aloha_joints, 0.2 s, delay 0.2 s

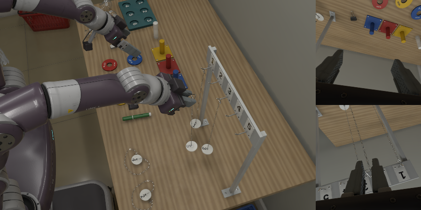R joints -16 13 9 88 2 26 10, 585 -35 1209, 66 21 -72, -14 98 15, 17. L joints 12 -3 10 115 0 24 -2, 472 277 1152, 55 12 -83, -19 98 1, 94. Torso joints 717. Camera 421 -480 1875, 10 55 -83, 98 -22 -3
[0.209, -0.050, 0.178, 2.002, 0.004, 0.413, -0.030, 1.00, -0.279, 0.220, 0.156, 1.544, 0.035, 0.455, 0.171, 0.18, 0.717]

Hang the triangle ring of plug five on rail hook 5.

[0.209, -0.049, 0.178, 2.002, 0.001, 0.412, -0.028, 0.99, -0.139, 0.178, 0.169, 1.585, 0.046, 0.442, 0.026, 0.17, 0.717]
